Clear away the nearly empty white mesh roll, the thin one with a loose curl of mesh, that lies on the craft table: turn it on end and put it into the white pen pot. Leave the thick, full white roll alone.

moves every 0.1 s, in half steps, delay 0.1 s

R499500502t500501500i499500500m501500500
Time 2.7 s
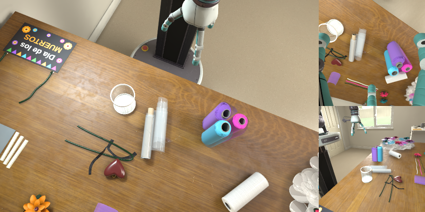C571 R531609337500600499593500462119t500431623i559534623m441534623e533518384

R495504497498506499500t500512500i490494500m510494500
R491512489497516500500
R486522482490528500500t500510499i491495499m509495499
R481528475481540499500t500506499i491495499m509495499
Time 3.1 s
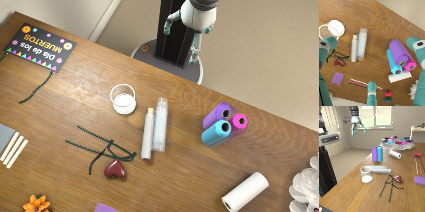C571 R530611335500600498589499455102t500442623i550529624m450529624e533519382

R480532473472548498500t500506500i490494500m510494500
R480534473465554495500t500505500i489494500m511494500
R480532476461556492500t500506500i490494500m510494500
R481532479459554488500t500507500i496498500m504498500
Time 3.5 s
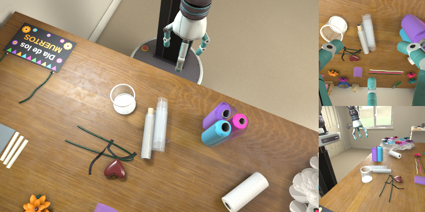C571 R526619328497597474564482426077t500451623i537521623m463521623e531520380

R482532480460554487500t500508500i496498500m504498500
R483532478461554482500t500509500i498499500m502499500
R483530478461554479500i486492498m514492498
R483530478463552476500t500503500i499500500m501499500
